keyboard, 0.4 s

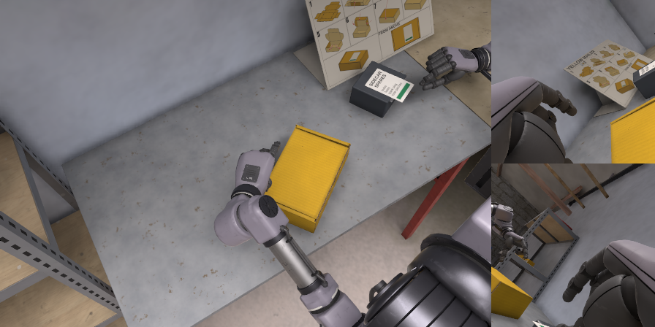R 412 914 758, -82 54 -21, -52 -84 -13, 13, tips 15 26 124, 22 66 126, 5 43 74, -11 40 66, -27 37 60. L -15 875 498, 15 82 55, -21 57 -79, 65, tips 15 8 124, 25 -101 126, 5 -44 74, -11 -40 66, -27 -38 59. Base. Camera 1028, -7 86 50, 100 8 0

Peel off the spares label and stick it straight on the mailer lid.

R> a22 f29 w3 k1 j4 x12 thumb 0 5 -1 index -1 -4 0 ring 0 0 -2 little 0 0 -2 L> x1
